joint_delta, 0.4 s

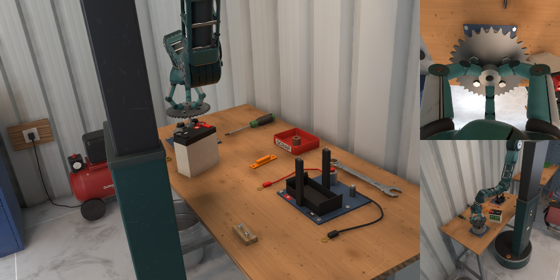R joints -91 14 87 -14 -64 -159, 97 448 128, 0 0 -100, -32 -95 0, 32, tips 0 -24 136, 21 12 136, -21 12 136. Torso joints 830. Base. Camera -140 -801 573, 21 89 -41, 95 -28 -11

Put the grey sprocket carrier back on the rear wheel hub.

R500497451493552515485t500518488i475486479m525486479 B500500500
